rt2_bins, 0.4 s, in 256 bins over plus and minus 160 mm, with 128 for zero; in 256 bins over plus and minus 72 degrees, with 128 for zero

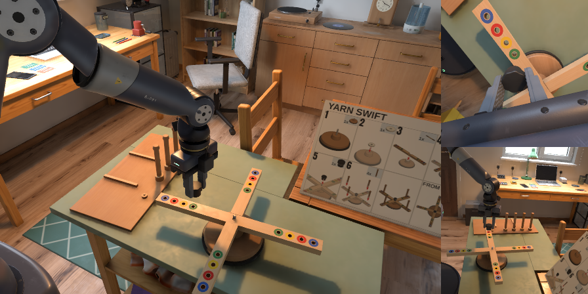R 480 -217 159, 0 0 -100, 97 -23 0, 34. Base. Camera -12 -517 682, 74 35 -57, 45 -89 2

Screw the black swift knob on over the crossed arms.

0 136 91 116 128 129 164 255 128 128 128
